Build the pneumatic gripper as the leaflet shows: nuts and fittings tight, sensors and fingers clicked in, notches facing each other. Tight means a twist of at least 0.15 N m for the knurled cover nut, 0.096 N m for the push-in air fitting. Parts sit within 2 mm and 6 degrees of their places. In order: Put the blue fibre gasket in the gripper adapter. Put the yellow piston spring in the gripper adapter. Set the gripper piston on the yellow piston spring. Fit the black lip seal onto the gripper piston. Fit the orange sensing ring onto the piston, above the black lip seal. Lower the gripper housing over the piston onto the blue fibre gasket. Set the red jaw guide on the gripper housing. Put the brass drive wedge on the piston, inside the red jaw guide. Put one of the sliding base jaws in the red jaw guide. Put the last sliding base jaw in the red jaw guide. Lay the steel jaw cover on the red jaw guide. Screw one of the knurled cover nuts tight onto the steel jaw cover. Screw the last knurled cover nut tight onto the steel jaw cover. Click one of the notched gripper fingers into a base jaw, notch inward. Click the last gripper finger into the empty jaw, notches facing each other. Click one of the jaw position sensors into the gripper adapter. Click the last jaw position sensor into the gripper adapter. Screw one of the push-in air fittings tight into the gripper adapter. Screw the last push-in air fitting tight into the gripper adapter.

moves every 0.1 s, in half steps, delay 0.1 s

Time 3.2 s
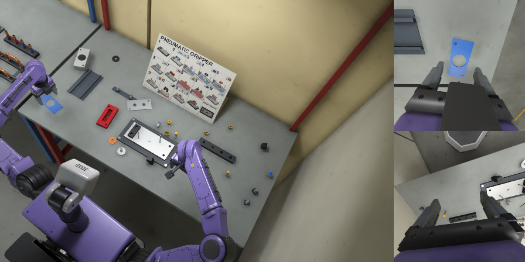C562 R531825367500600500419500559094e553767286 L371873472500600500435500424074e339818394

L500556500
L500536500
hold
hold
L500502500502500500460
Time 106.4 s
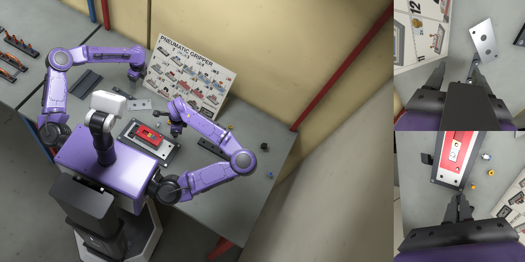C562 R519846423502600500492501600008e581783368 L475865499500600500450500413065e403786464

R356492523500414502500
R381506517500430502500
R405524514500444502500
R437536510500460502500
R465542507
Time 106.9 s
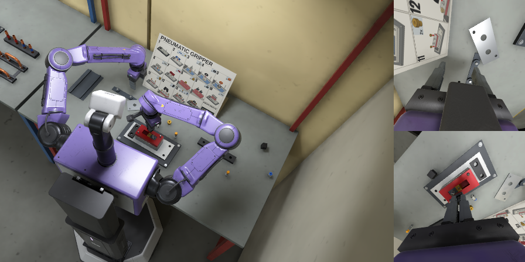C562 R493846427501600500439501579008e566778388 L475865499500600500450500413065e403786464

R484532504500488502500
hold
hold
hold
hold
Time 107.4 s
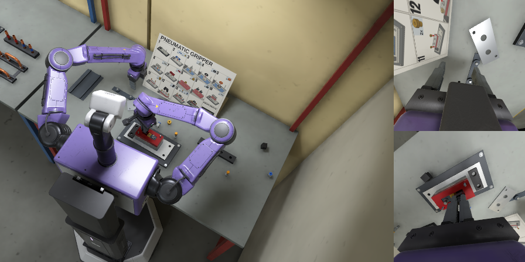C562 R489852428500600500431500573008e563780393 L475865499500600500450500414065e403786464

hold
R502502500498500502500
R504506499496498502500
R504510499495498505500
R502512502493498505500
R500512502493500505500
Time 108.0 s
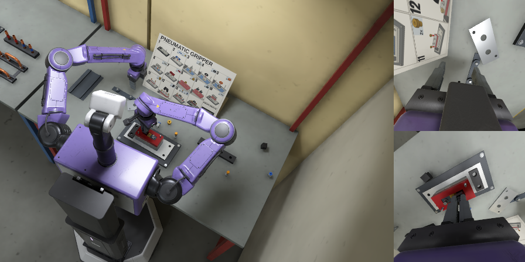C562 R489853428499600498430501572008e564781393 L475865499500600500450500413065e403786464

R500512502493500505500
R500512502493500505500
R502512500493500505500
R502512500
R502510500
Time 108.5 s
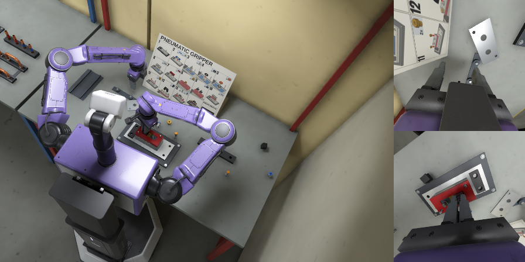C562 R490855428495600493430502572008e565784394 L475865499500600500450500413065e403786464

R502508502
R502504504
R500504502507500495500
R498504500517500490500
R498506498519500490500
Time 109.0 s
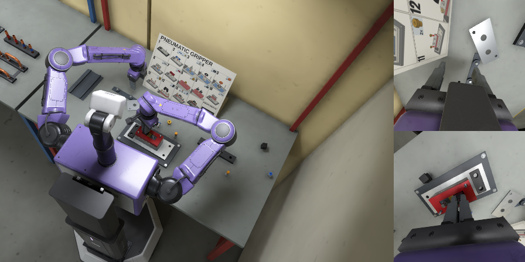C562 R490857429496600493430502572008e565785394 L475865499500600500450500413065e403786464

R498506498513500492500
R498510498
R498512500
R496514501
R498514500
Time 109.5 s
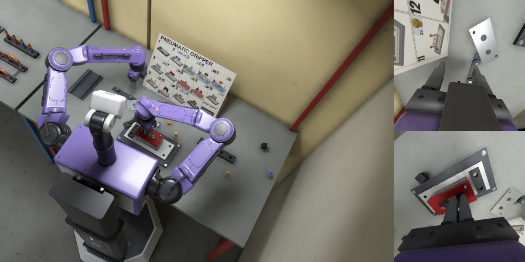C562 R489858428500600500431500572008e564783394 L475865499500600500450500413065e403786464

R498512498
hold
hold
hold
R500502500500500500510 L502502482500486500496
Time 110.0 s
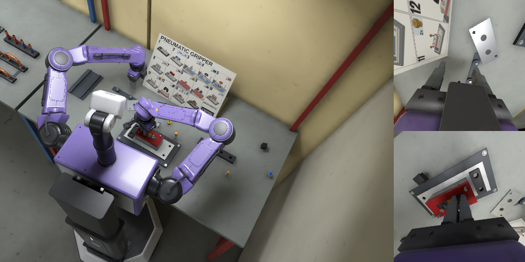C562 R489860428500600500430500572008e563784395 L475865499500600500450500413065e403786464

L505506463500470500500
R500500500 L512512434500442500500
R500494500 L515516413500420500500e508462483
R500476500500502500500 L516516405500412500500e514458480
R504454499500504500519 L514516407500416500500
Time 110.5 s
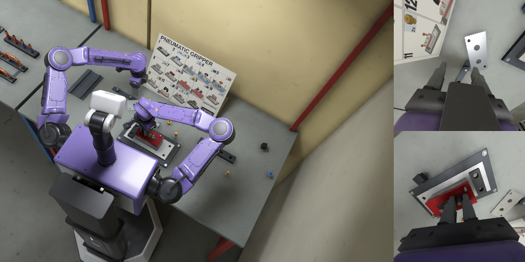C562 R489860428500600500430500572018e563784395 L477867489500600500477500403061e403782462

R523436503500510500500 L510514424498436500500
R545430506500516500500 L507512441498456500500
R580450512500522500500 L505506463
R609476516500530500500 L503504479
R638502521500538500500
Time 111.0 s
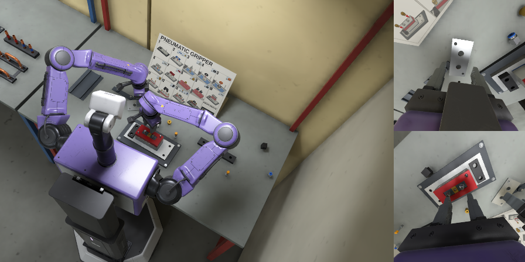C562 R496849430500600501437499578037e567780389 L479869477500600500513500401061e406776459

R658518524500546500500
R669528529500552500500
R675532530500556498500
R677536530500558498500
R679536529500558498500
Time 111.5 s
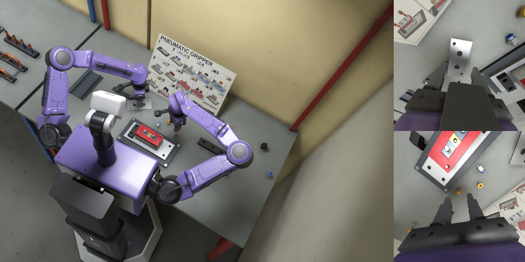C562 R526853435499600501464499593037e580785373 L479869476500600500514500401061e407776459

R679538531500556498500
R680538533500554498500
R678540536500550498500
R678540536500544498500
R676540540500532498500
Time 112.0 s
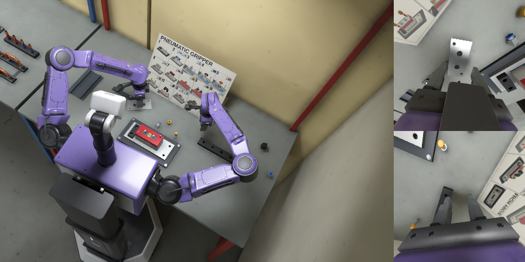C562 R559860441499600500498500600037e586791363 L479869476500600500513500401061e407776459

R673538540
R656536540
R634534539
R603528533
R576522525
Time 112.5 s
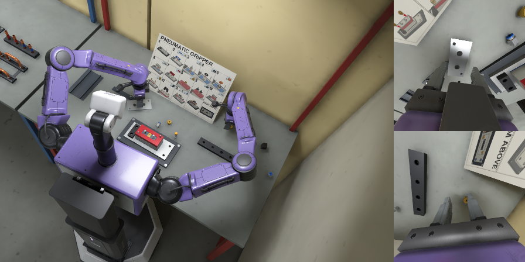C562 R589867449499600500510500600037e586795366 L479869476500600500513500401061e407776459

R544512516
R523506509
hold
hold
hold
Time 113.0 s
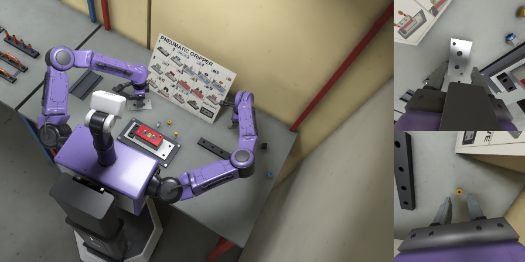C562 R596869451500600500509500600037e585797370 L479869476500600500513500401061e407776459

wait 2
R496516501 L508518503506498499500
R492532501 L517536506510498501500
R490548501 L519558506510498501500
R492554503 L515566506e536528514
R496548501 L509560505e524528513
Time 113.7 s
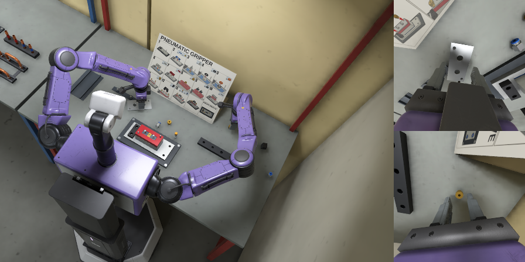C562 R596873452500600500509500600037e585798370 L481875477499600504514504401061e410776459

R496536501 L502546504e516524512
R498520500 L500528502502500500500e509516507
L500514500
hold
R500502500
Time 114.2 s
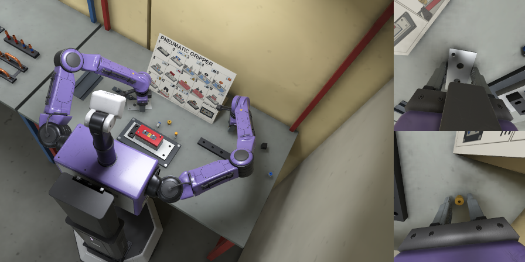C562 R595879452500600500509500600037e585800371 L482882478499600505515505401061e414781461

hold
R500500500498500500462 L500500500500500500490
hold
hold
hold
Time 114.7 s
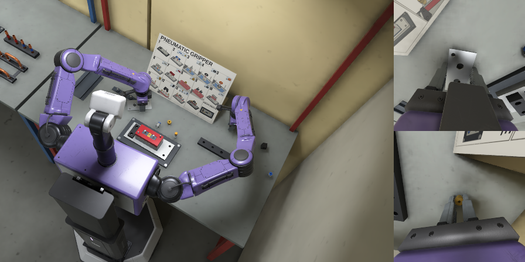C562 R595879452500600500509500600019e585801372 L482882478499600505514505401056e414781461

L500500500500500500495
hold
R498498500 L500498500
R498486500 L500486500
R500470500 L500470500
R500450500 L500448498496500499500
R500434498 L499434496492500499500
R500432498 L499430496492500499500
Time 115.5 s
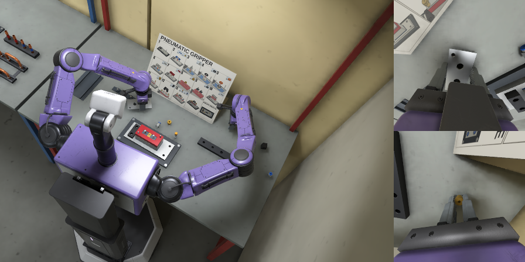C562 R595876452500600500509500600019e585799371 L482879478499600505514505401056e413779461

R500440500 L498438498492500499500
R500460500 L500458498
hold
hold
hold
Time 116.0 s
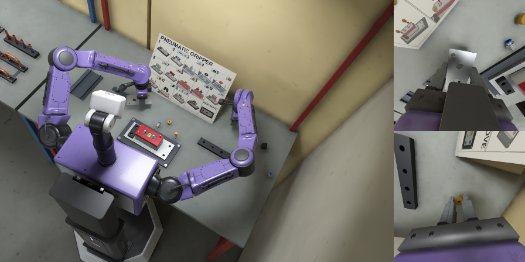C562 R595866452500600500509500600019e585795370 L482869477500600500514500401056e409776459

hold
L502488486500504500500
L508474469500508500500e497490494
L516454439500520500500
L523438412498530502500
L530424391498542502500
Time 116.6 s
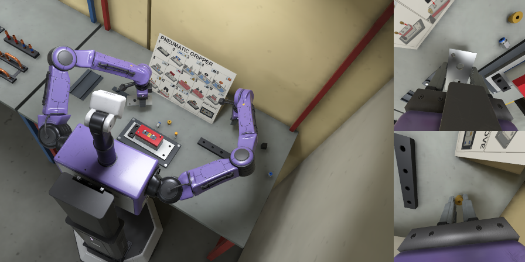C562 R595866452500600499509501600019e584795370 L483866474500600500511500401056e409774458

L535420377498550502500
L537430366498556502500e521466473
L538446358496558502500
L538472356496556502500
L537494362496552501500
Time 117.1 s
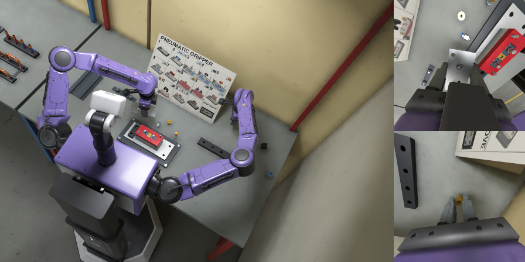C562 R595866452500600499509501600019e584795370 L489853451499600500480499402056e412767453

L532510375498544500500
L529516393498534500500e557502489
Re503508496 L522516417498524500500
L516514439
L509508463
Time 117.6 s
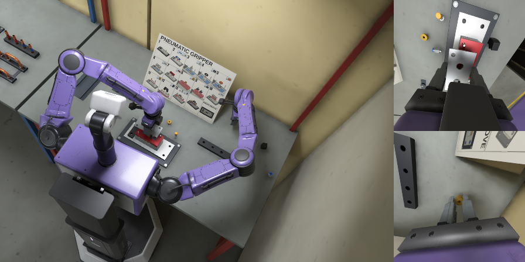C562 R595866452500600500509500600019e585795370 L496853429498600499454498411056e422766450

hold
L501500492500502500500
hold
hold
hold
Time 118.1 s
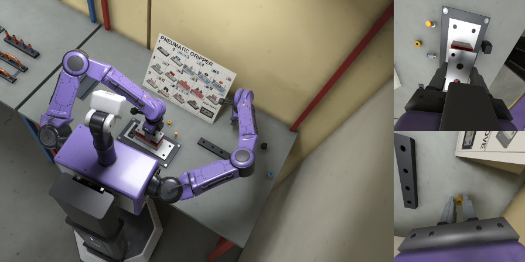C562 R595866452500600499509501600019e585796370 L497855424498600498451498413056e425766449

L500500500
L500506500498500500500
L500510500
L500512500
L500514500
L498514500
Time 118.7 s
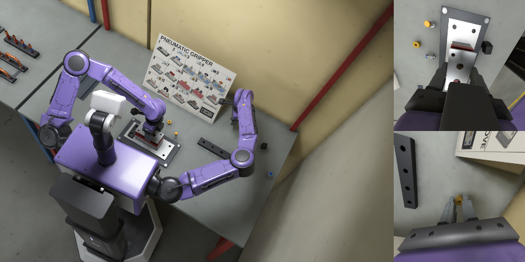C562 R595866452500600499509501600019e585796370 L497856424498600497451497413056e426767450

L498514498
L498514498
L500514498
L500514500
L500514500
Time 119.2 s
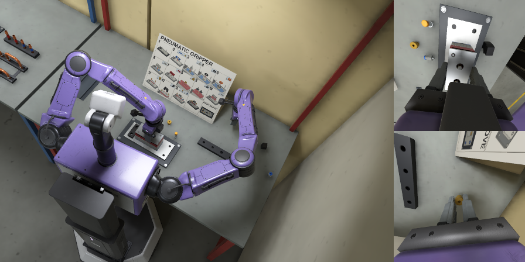C562 R595866452500600500509500600019e585796370 L497859424498600497451497413056e427768450

L500514500
L500512500
hold
hold
hold
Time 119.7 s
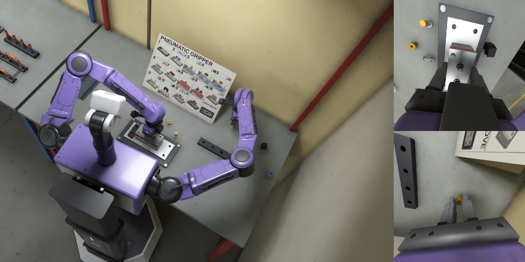C562 R595866452500600500509500600019e585796370 L497861424498600498451497413056e428768450

hold
L500498500500500500500
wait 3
R481494492 L500500500500500500510
R458486485 L500500500500500500509
R420476474
R389468466 L500498500
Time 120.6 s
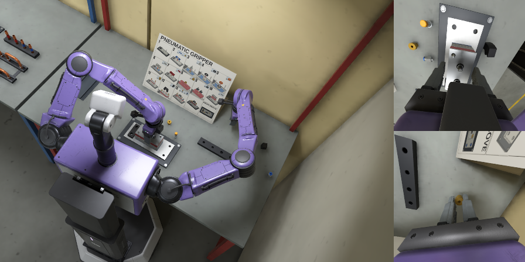C562 R593865451500600500509500600019e585796369 L497861424498600498451497413065e427768450

R363464457500490500500 L498480500
R351464453500476500500 L498460500
R344466449500446502500 L497436504
R344470449500418502500 L494422515
R349472451498394502500 L483434539e452486504
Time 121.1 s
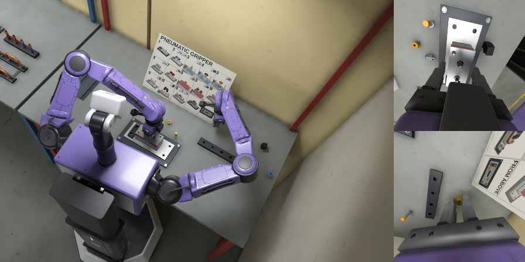C562 R569859444501600500499500600019e586792362 L497857424498600498451497413065e426766449

R357474454498380500500 L472456566e444500517
R363474455498374500500 L460484600e433518531
R368476458498372500500 L450504627502500500500e426528536
R370478458498372500500 L442522645e422540538
R370480458498372500500 L439534651e424546538
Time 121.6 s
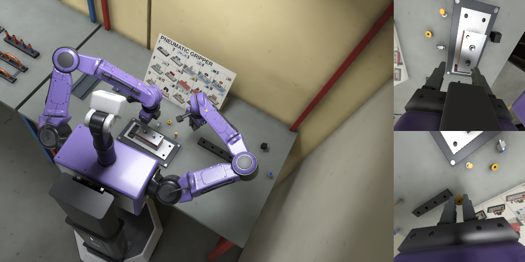C562 R542854435500600501432500573019e584787363 L492849437499600498450497413065e415766452

R370486458500378500500 L437544653504500499500e428552537
R374492460500388500500 L437552655
R384498462498406502500 L437554653
R399502467498424502500 L438554649504500499500
R420504474498446502500 L445548634
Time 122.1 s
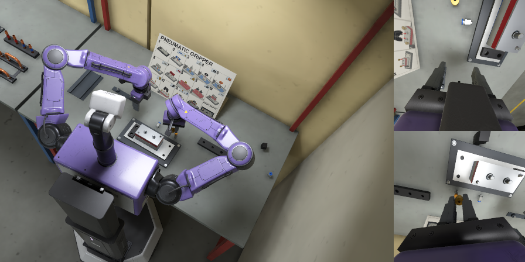C562 R519851428501600501400501505019e579781371 L481856466499600499450499413065e401776459

R439504480500464502500 L452542617e470546518
R462502487 L463532591
L474524566
L485514540
hold
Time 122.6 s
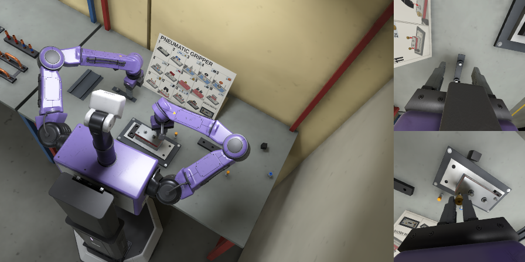C562 R507852424500600501402500481019e575779377 L472864487500600500450499413065e396784463

hold
hold
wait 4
R500500502
hold
hold
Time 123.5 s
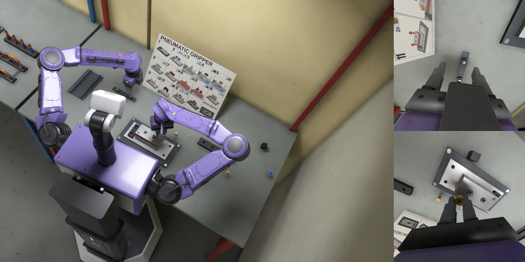C562 R507852424500600501402500480019e575780377 L471865490500600500450500413065e396785463

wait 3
R500504498498500498500
R500508498
R500510498
R500512500
R500512500
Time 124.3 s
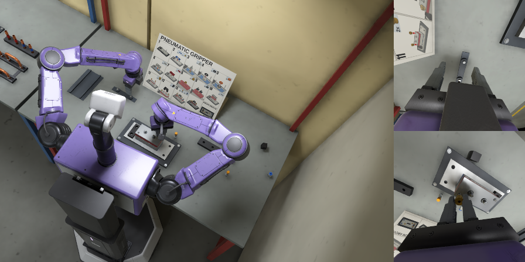C562 R507853424500600500402500480019e575780378 L471865490500600500450500413065e396785463

R500512500
R500512500
R500510500
hold
hold
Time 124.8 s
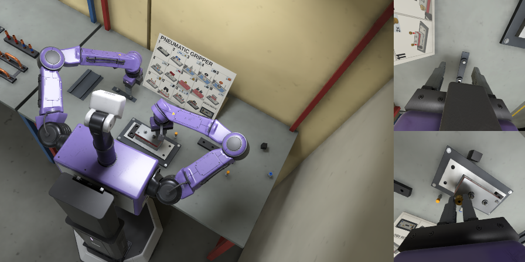C562 R507855424500600499402500480019e575780379 L471865490500600500450500413065e396785463

hold
R500500500500548500500
R500500500502596500500
R500500500502636500500e506514501
R500500500502654500500
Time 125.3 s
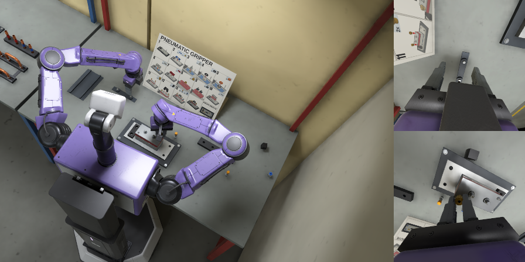C562 R507855424500600500400500498018e575781379 L471865490500600500450500413065e396785463

R500500500500660500500
R500500500500662500500
R500500500500664500500
R498500500502664500500
R498500500502666500500
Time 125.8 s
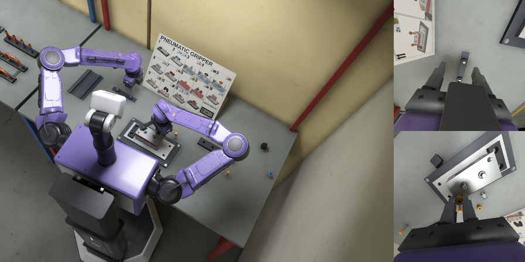C562 R507855424500600500446501584018e576783380 L471865490500600500450500413065e396785463

R498500500502664500500
R498500500502664500500
R498500500502664500500
R498500502502664500500e506522503
R498500502502664500500
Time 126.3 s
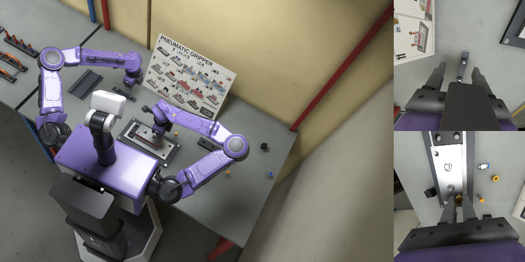C562 R507855424500600500549500587018e577785380 L471865490500600500450500413065e396785463

R498500502502664500500
R498500502502666500500
R500500502502666500500
R500500502502664500500
R500500502500664500500
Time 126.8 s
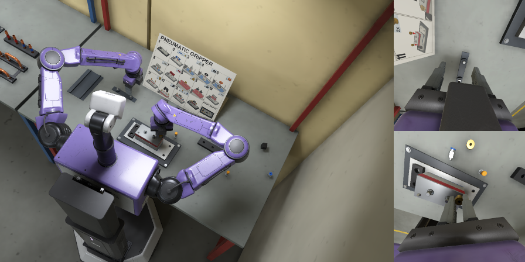C562 R507855423500600500600500498018e578789380 L471865490500600500450500413065e396785463

R500500502500664500500
R500500502500664500500
R500500502500664500500
R500500502500666500500
R500500502500666500500
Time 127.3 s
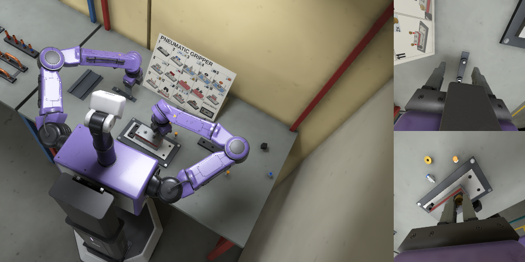C562 R507856424500600500546500411018e579792381 L471865490500600500450500413065e396785463

R500500502500666500500e505528505
R500500502500656500500
R500500500500616500500
R500500500500570500500
hold
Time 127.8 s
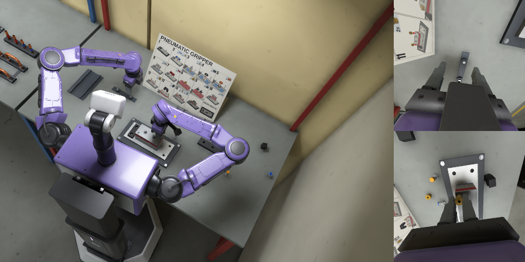C562 R507856424500600500448500415018e579797382 L471865490500600500450500413065e396785463

hold
hold
hold
R500500500500452500510
R500500500500402500500
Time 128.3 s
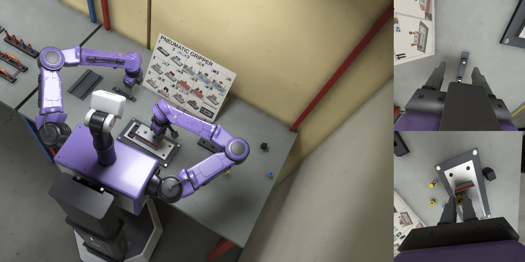C562 R507856424500600500437500423018e580797382 L471865490500600500450500413065e396785463

R500500500500360500500
R500500500500342500500
R500500500500336500500
R500500500500334500500
R500500500500334500500
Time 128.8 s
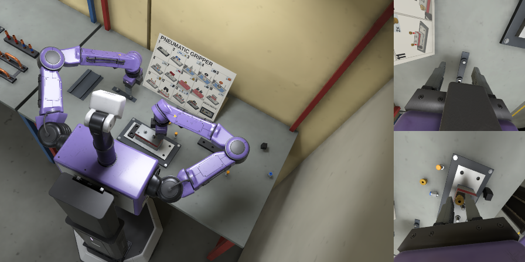C562 R507856424500600500511500401028e579794381 L471865490500600500450500413065e396785463

R500500500500334500500
R500500500500332500500
R500498500500332500500
R500500500500332500500
R500498500500334500500e498488496
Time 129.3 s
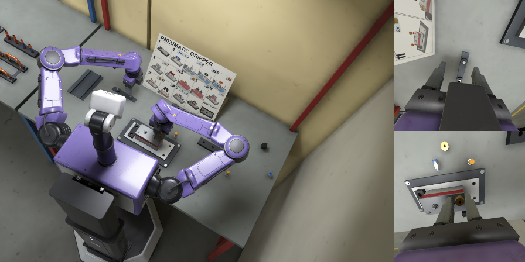C562 R507856424500600500593500464028e578789381 L471865490500600500450500413065e396785463

R500500498500334500500
R500500500500332500500
R500500500500332500500
R500500500500332500500
R500500500498334500500
